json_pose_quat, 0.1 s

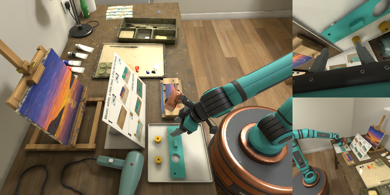R 635 -9 68, 48 -21 -85, 52 85 9, 66. Base. Camera 811 361 763, -10 -62 -78, -98 21 -4
{"arm": {"position": [0.635, -0.009, 0.068], "rotation": [0.268, 0.274, 0.923, -0.033], "gripper": 0.066}, "base": [0.000, 0.000, 0.000]}

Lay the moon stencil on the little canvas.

{"arm": {"position": [0.642, 0.019, 0.065], "rotation": [0.303, 0.185, 0.934, -0.031]}}
